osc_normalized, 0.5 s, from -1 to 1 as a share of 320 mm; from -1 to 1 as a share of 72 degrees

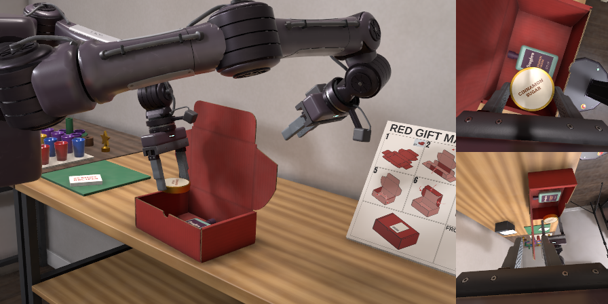R 612 -227 282, -4 76 -64, -100 -5 1, 32. L 506 55 120, 6 -26 -96, -97 -25 0, 73. Base. Camera -219 -995 543, 62 74 -26, 77 -64 3

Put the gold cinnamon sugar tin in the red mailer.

[0.000, -0.003, -0.001, 0.000, 0.000, 0.000, 0.43, 0.037, -0.379, -0.013, 0.004, -0.004, -0.150, -0.30, 0.000, 0.000, 0.000]
